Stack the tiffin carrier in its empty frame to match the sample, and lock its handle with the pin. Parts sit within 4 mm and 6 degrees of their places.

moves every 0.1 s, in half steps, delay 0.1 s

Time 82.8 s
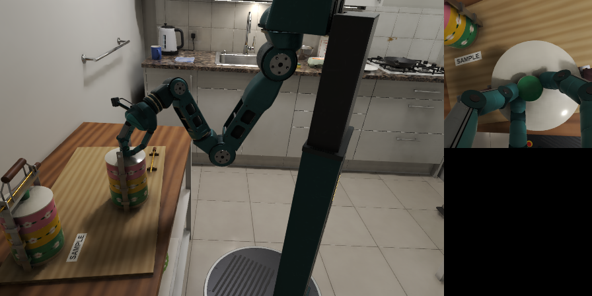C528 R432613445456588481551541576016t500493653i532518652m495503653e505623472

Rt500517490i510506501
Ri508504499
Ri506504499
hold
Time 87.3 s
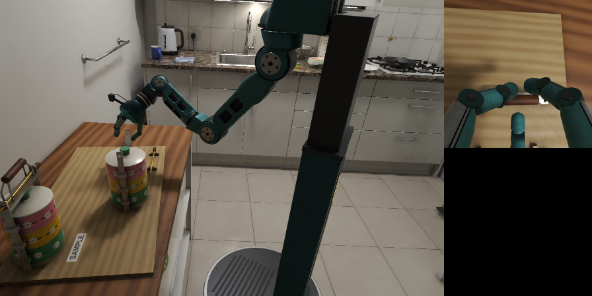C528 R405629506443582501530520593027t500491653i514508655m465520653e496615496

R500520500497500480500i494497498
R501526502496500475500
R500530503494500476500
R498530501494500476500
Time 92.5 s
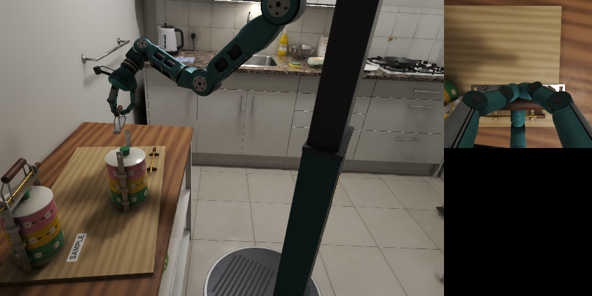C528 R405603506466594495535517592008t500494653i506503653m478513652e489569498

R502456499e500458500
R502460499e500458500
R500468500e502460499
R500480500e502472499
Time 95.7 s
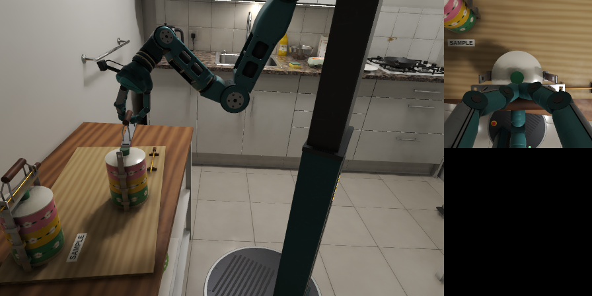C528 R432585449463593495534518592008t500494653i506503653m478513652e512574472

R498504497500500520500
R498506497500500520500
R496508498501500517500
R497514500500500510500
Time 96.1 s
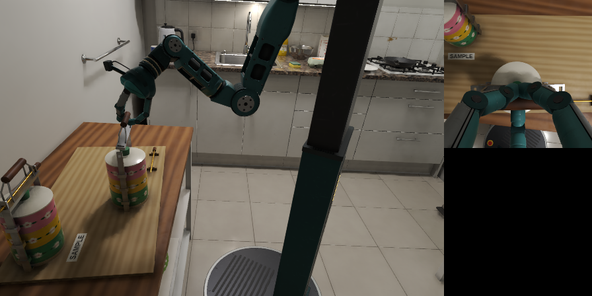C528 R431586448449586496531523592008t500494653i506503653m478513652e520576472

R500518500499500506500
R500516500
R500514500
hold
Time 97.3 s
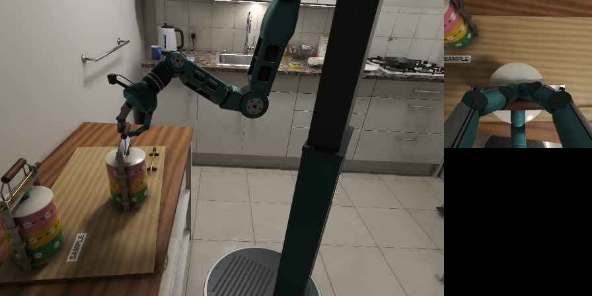C528 R430595448446584496530524592008t500494653i506503653m478513651e527578473

hold
hold
Rm503498498
Rm495503499
hold
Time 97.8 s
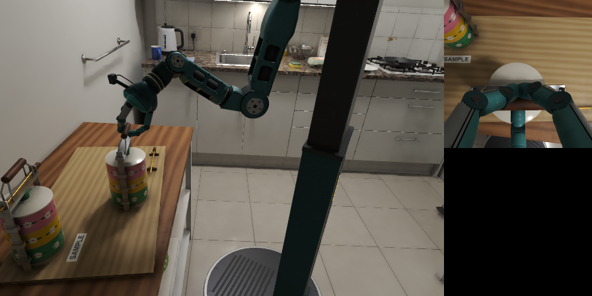C528 R431595448446584496530524592009t500495653i506503653m477513651e527578473

Rm495503498
Rm494504499
Rm491505501
Rm493504502
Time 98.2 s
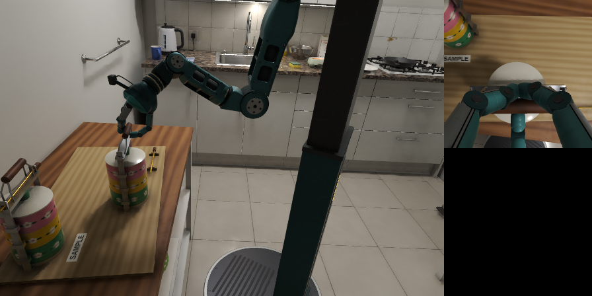C528 R431596448446584496530524592014t500495653i506503653m471517650e527578473

hold
Rm498501501
Rm499500501
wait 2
R504484499t500489499i507504498m518489500
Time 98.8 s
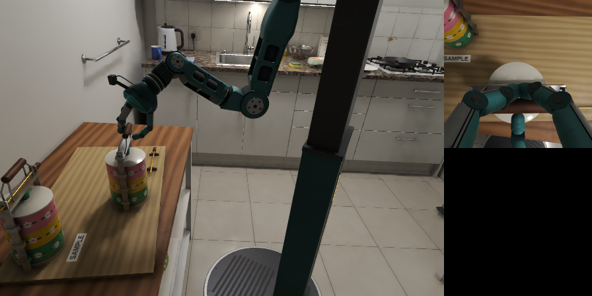C528 R431596448446584496530524592018t500495653i506503653m465520652e527578473

R509470505500502500500t500482499i517510499m514492500
R516460528497508500500t500477500i522513500m506496500
R520460552494516499500t500477501i522513502m495503500
R514474577493524501500i513508501
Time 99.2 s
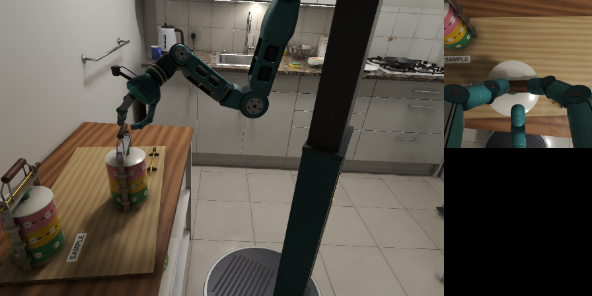C528 R433589452446584497534525591034t500476652i521512652m476514653e527578473

R506496596491530502500
R500524598488532501500t500498500
R498546592488532504500
R499560584489530506500t500501500i499500499
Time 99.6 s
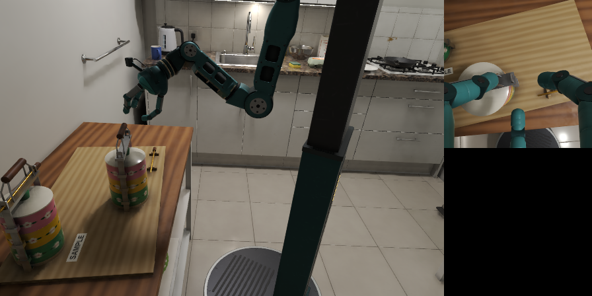C528 R435591472445583502553533578053t500465652i531518653m470517653e532579475

R500568578489528506500
R500574576488528504500i499500500
R499576574490528503500
R499576574492528503500
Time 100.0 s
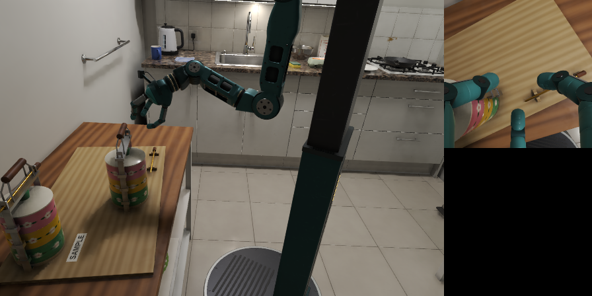C528 R435606489443582506566542562052t500466652i530517652m470517653e540579475

R499574574491526502500
R502574574490526500500
R500570576490526500500
R502570577490526497500
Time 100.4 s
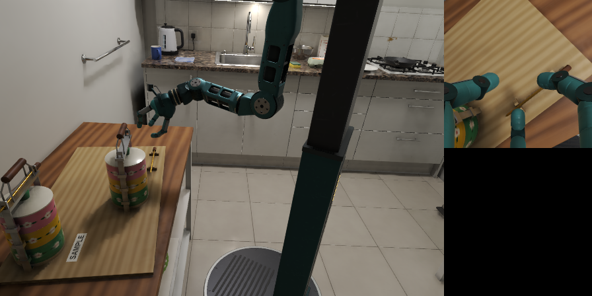C528 R435622506444582511577547544052t500466652i530517653m470517653e539579476

R502566577491526495500
R501560570492524493500
R502550562494520495500
R501536547495516496500
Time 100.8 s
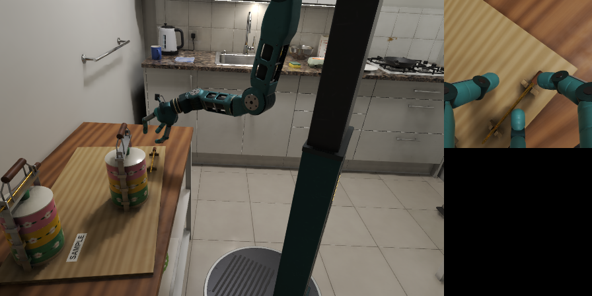C528 R436636522449585515585547526052t500466652i530517653m470517653e533578481

R502524532498512497500
R502512516
hold
R500500500500500500500
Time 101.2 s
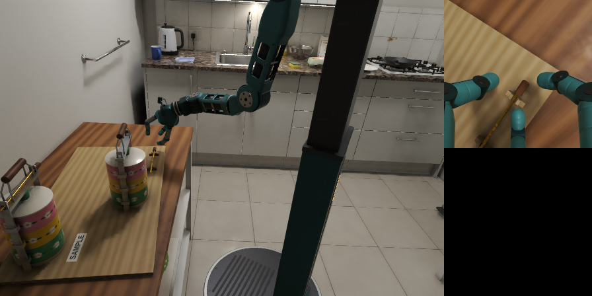C528 R436640528451586516587546519052t500466652i530517653m470517653e529577484

hold
Rt500499500i493496500m507496500
Ri495497501m505497501
Ri495497501m505497501
Ri495497501m505497501
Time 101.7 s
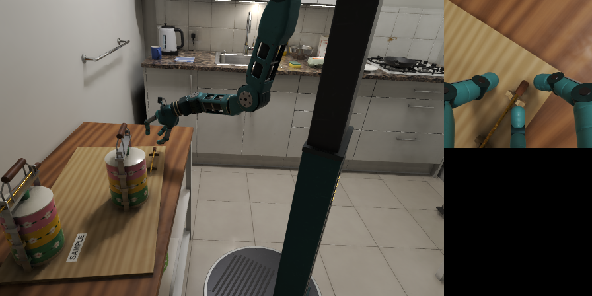C528 R436641528451586516587546519046t500465652i525515653m475515654e529577484

Ri495497501m505497501
Ri495497501m505497501
Ri495497501m505497501
Ri495497500m506497500
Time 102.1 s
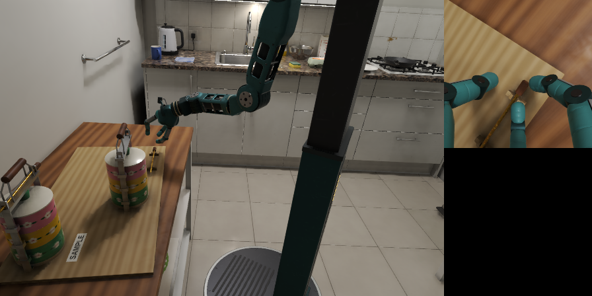C528 R436640528451586516587546519038t500465652i520512655m480512655e529577484

Ri494496500m507496499
Ri493496499m508495498
Ri492496498m508495498
Ri493496498m507496498
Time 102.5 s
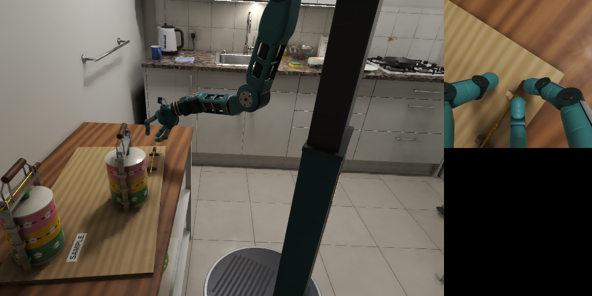C528 R436641528451586516587546519027t500465652i513508655m487507654e529577484

Ri495497498
R500502500499500498500
R500506500497500492500
R500510500493500488500
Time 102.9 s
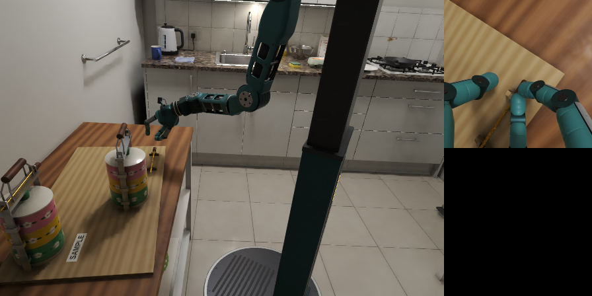C528 R436641528452586516587545519019t500465652i508505653m493504653e529577484

R500514500490500480500
R501518502489500476500
R501520502488500474500
R501520502488500474500
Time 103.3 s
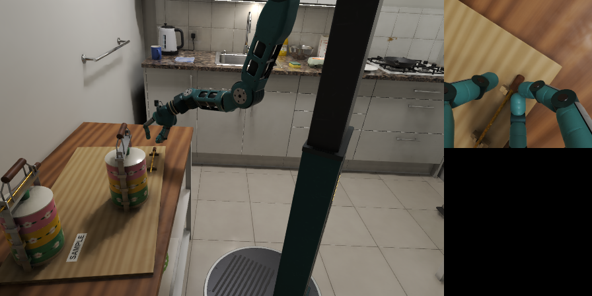C528 R437645528466594509593532516018t500465652i508505653m493504653e524576488

R501522502488500474500
R501524502487500477500
R498528501491500485500
R497532500495500491500
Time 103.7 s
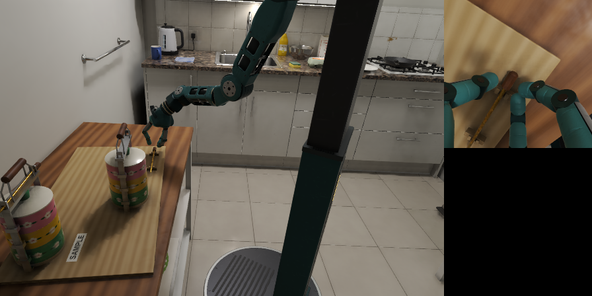C528 R437650528483599499598517513018t500465652i508505653m493504653e515572494

R493528498498500494500
R490520497
R493510501
hold
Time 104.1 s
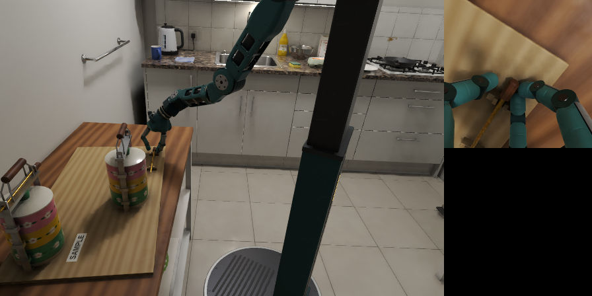C528 R436656528487599498598513513018t500465652i508505653m493504653e508569498

R500500500
hold
Rt500503500i497498500m503499500
Rt500505500i496497500m504498500
hold
Rt500505500
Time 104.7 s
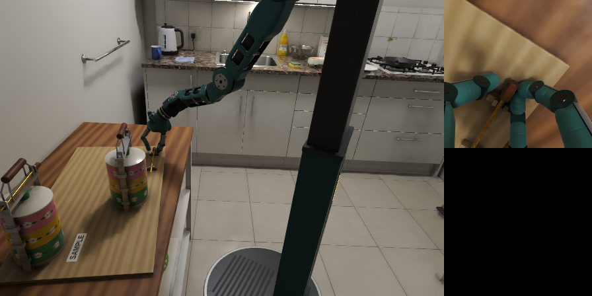C528 R436656528486599498598514513016t500467652i507504653m493504653e508568498

Rt500505500
Rt500505500
Rt500505500
Rt500505500
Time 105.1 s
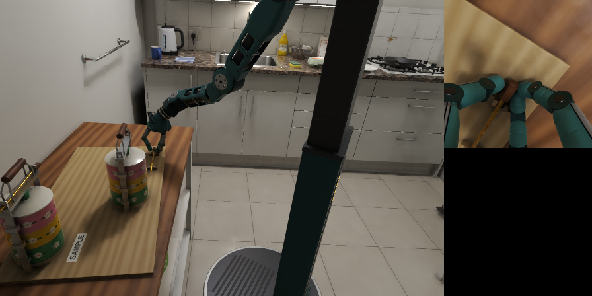C528 R436656528486599498598514513011t500474652i507504654m493504654e508568498

Rt500501500i496498498m504498498
Rt500506497i488493493m511493493
Rt500512494i481489487m519489487
Rt500516493i477486483m523487483
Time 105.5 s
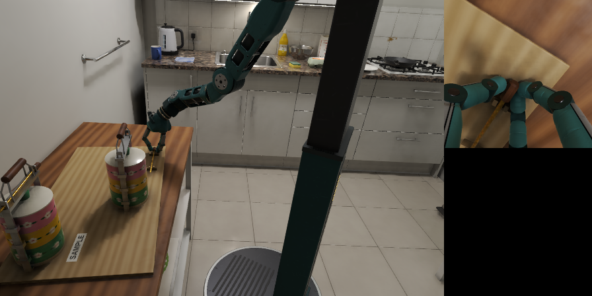C528 R436656528486599498598514513009t500476652i507504654m494504654e508568498

Rt500514494
hold
hold
R500480500
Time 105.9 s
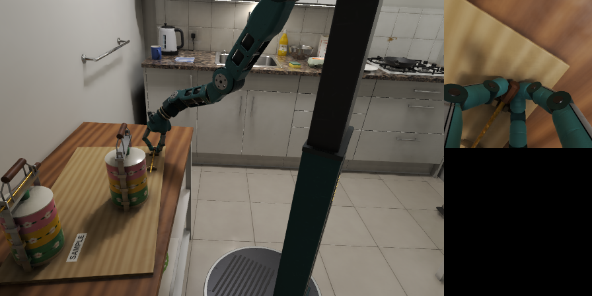C528 R436656528486599498598514513006t500478651i506503653m495503653e508568498

R500460500
R497438500500500503500
R496424498499500506500
R488422494497500515500
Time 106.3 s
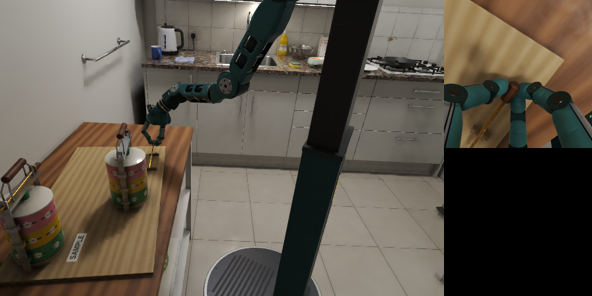C528 R435645528485599498598515513006t500479651i506503653m495503653e512571496

R479428489491500525500
R473424488490498530500
R470420488492498532500
R470418488492498532500
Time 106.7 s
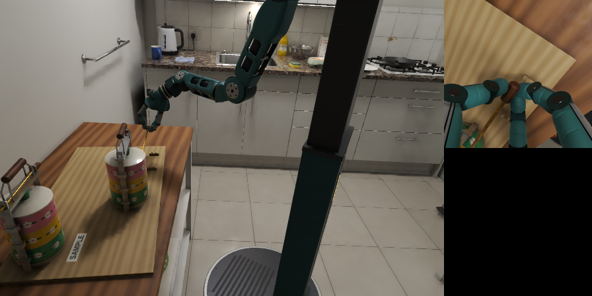C528 R430628526467594493593534513006t500479651i506503653m495503653e518574492

R472420486490498530500
R476432478491500527500
R484452469493500523500
R494474466
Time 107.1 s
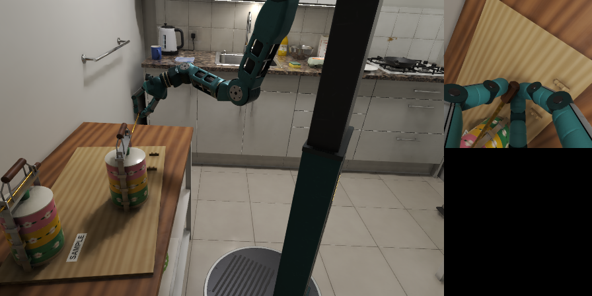C528 R424612521447584487584554511006t500479651i506503653m495503653e521575491

R500490470498500504500
R501498482
hold
hold
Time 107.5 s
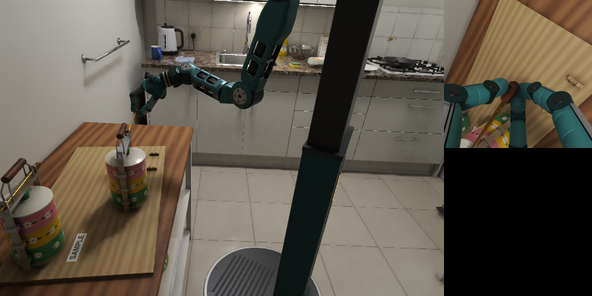C528 R423610516444582487581557510006t500479651i506503653m495503653e524576487

hold
R499500493
R499500486501498502500
R502500483
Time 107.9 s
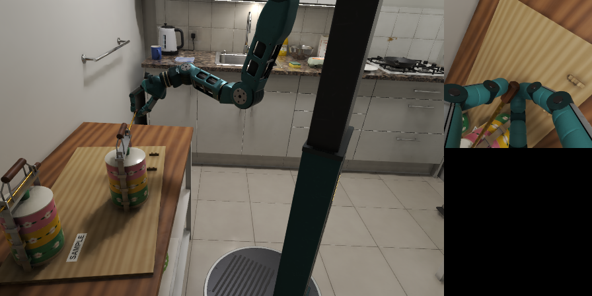C528 R423610515444582486581557510006t500479651i506503653m495503653e524576487

R502500486
R502500486
R501500489
R501500489
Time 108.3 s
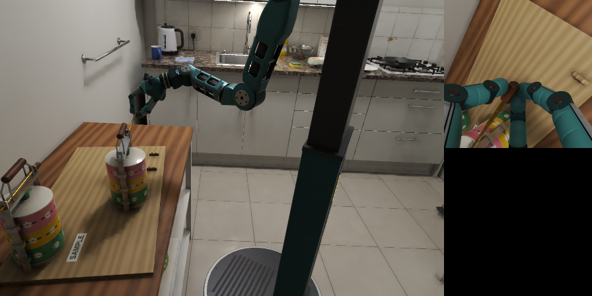C528 R424610512444582486581558511006t500479651i506503653m495503653e525577485

R501500489
hold
hold
hold
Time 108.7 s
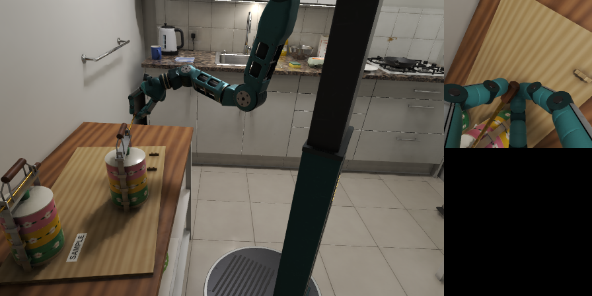C528 R424610510444582487581558511006t500479651i506503653m495503653e526577484

R502500480
R506498462
R508498451
R510500447
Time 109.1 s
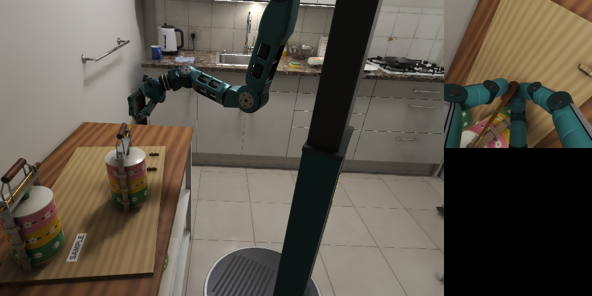C528 R425610505444582487581558511006t500479651i506503653m495503653e528577483

R508500445
R507500447
R506500449
R508498448
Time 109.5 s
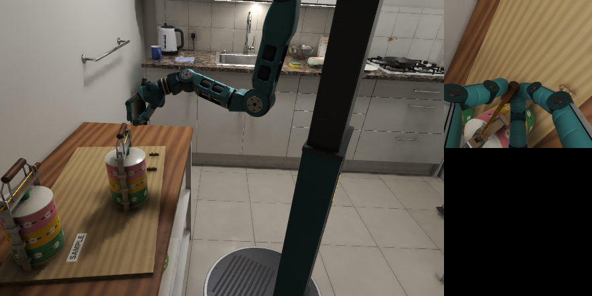C528 R426610493444582487581558511006t500479651i506503653m495503653e533579478

R510498447
R508500448
R506500452
R505500458
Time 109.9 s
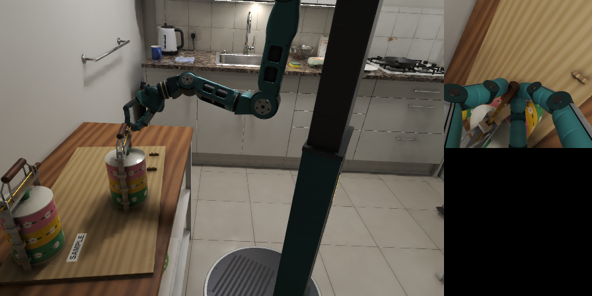C528 R428610482444582487581558511006t500479651i506503653m495503653e538579475

R504500469
R504500479
R502500483
R502500483
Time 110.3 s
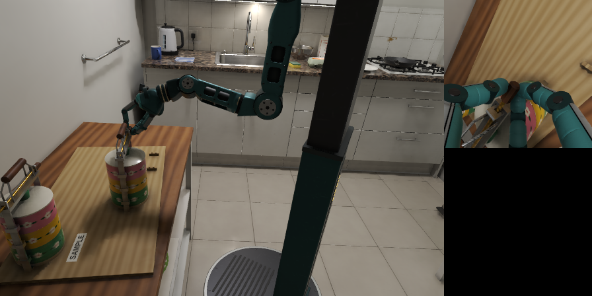C528 R429610476444582487581558511006t500479651i506503653m495503653e540579475

R502500483
R502500483
hold
hold
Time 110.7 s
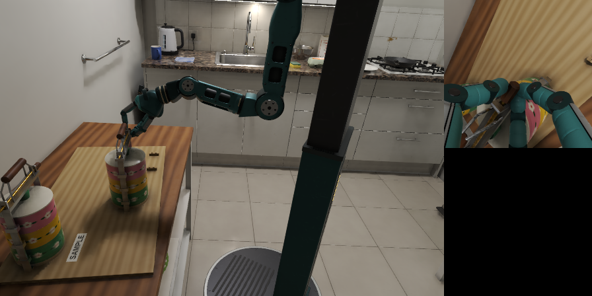C528 R429610472444582487581558511006t500479651i506503653m495503653e541579474

hold
Rt500492499
Rt500495498
Rt500495498
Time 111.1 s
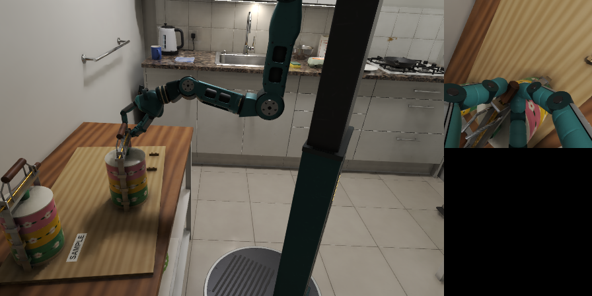C528 R429610472444582487581558511008t500475651i505503653m495503653e541579474

Rt500492499
Rt500487502m522487484
Rt500488503
hold
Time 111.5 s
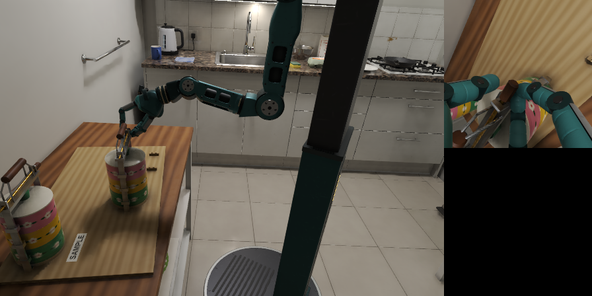C528 R429610472444582486581558511015t500464650i505503653m495503653e541579474

hold
hold
R510496503t500512501i509505498m491505498
R519490508t500506500i523513499m475515499
R528470516504496499500t500499500i529517500m474515500
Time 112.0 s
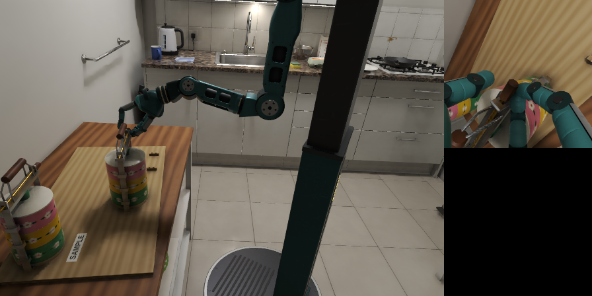C528 R430609472444582486581558511018t500462652i506503653m495503653e542579474

R530448520507490499500t500488500i529517501m471517501
R526442510513482500500t500483500i523513500m477513500
R516444495519474498500t500482500i519511500m480512500
R511440484520470497500t500485500i514508500m485509500
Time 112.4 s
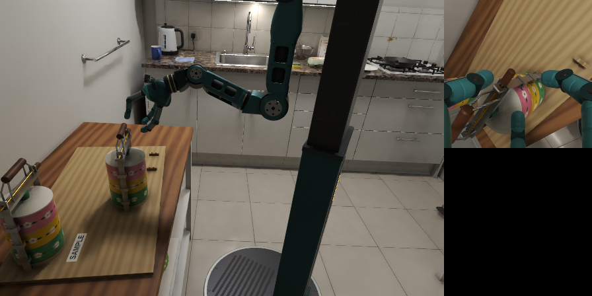C528 R436600475445582487580557520069t500456653i537521653m464521653e544579474

R512434480520470497500m491505500
R517424477520470497500
R518418474519470495500
R516426478516472495500
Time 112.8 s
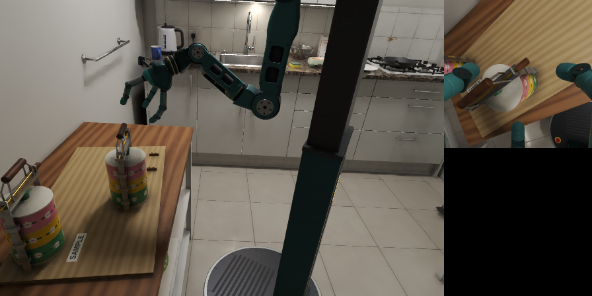C528 R439586471449585489573550546100t500442653i550529653m450529653e537579475

R512440483514476495500
R507458487509482495500
R504474492506488498500
R502486496
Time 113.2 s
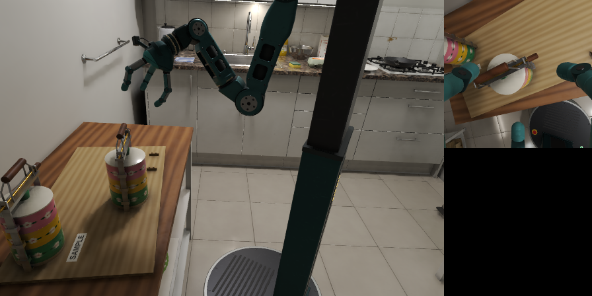C528 R442572467453588489565542564100t500442653i551529653m449529653e525577477

R502494499502498499500
hold
hold
hold
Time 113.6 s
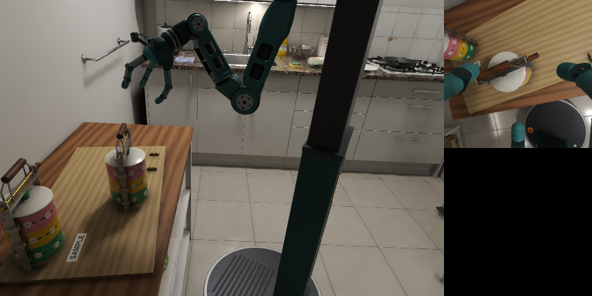C528 R442570467454588490563540566100t500442653i551529653m449529653e522577477

hold
hold
hold
hold
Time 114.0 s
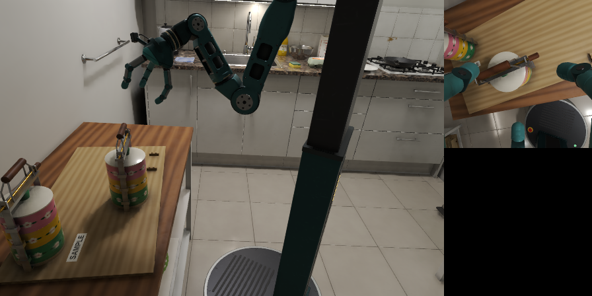C528 R442571467454588490563540566100t500442653i551529653m449529653e522577477

hold
hold
hold
hold
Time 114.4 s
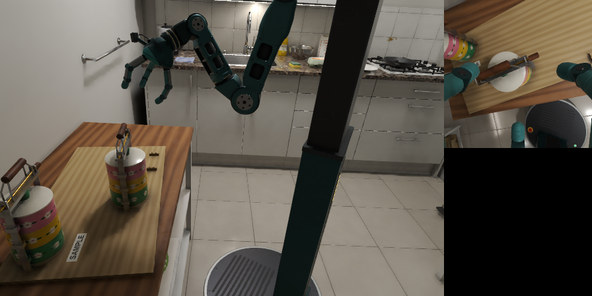C528 R442571467454588490563540566100t500442653i551529653m449529653e522577477

done
